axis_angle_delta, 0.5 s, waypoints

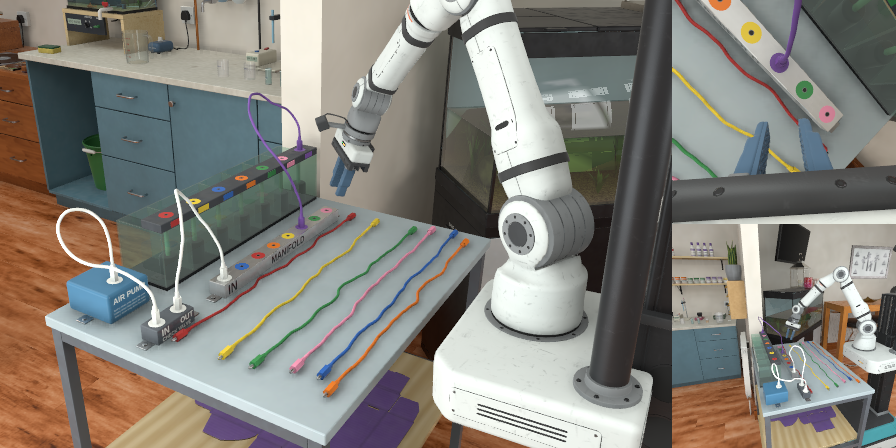R 612 -228 129, 32 4 -95, 74 -63 22, 29. Camera -60 984 671, 44 -79 -42, -87 -50 2

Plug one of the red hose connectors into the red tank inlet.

position: -0.2 -1.3 0.1; rotation: -0.79 0.40 0.47 34.8
